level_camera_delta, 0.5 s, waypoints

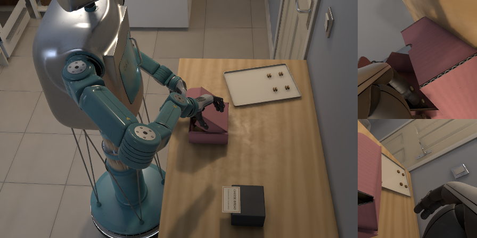R 62 1109 955, 39 92 -2, 59 -23 77, 68, tips 15 5 124, 21 88 125, 4 88 125. L 52 1214 1136, 98 17 -9, 7 12 99, 0, tips 15 -31 124, 21 -42 122, 4 -45 123. Base. Camera 1309, -4 76 65, 100 5 0

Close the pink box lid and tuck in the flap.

R472493609528531553501t500500500i500500500m500500500 L500501500500500500500t507476491i497514492m501507496 B500500500
